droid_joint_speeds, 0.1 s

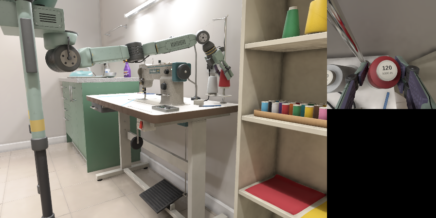R joints -14 97 81 53 105 69 -37, 1013 -178 919, 56 -15 -81, -10 -99 11, 52. Torso joints 580. Base. Camera 73 -1020 923, 53 83 -15, 84 -54 -1

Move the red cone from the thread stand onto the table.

[0.13, 0.27, -0.12, -0.29, -0.15, 0.22, 0.18, 0.65, 0.000, 0.000, 0.000, 0.00]
